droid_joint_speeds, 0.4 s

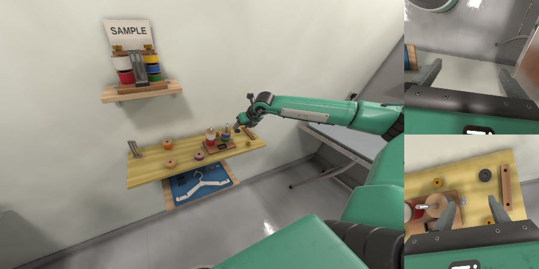R joints 119 74 -122 110 -103 59 43, 610 -441 94, 49 0 -87, -4 -100 -2, 62. L joints 1 87 23 129 103 -110 41, 365 436 175, 0 0 -100, 0 100 0, 110. Torso joints 587. Base. Head -21 38. Camera 133 -32 510, 73 -29 -62, -36 -93 0

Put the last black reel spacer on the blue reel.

[-0.21, -0.26, -0.10, -0.57, 0.15, -0.35, -0.22, 0.43, 0.00, 0.00, 0.00, 0.00, 0.00, -0.01, 0.00, 0.00, -0.001, 0.000, 0.000, 0.000, 0.00, 0.00]
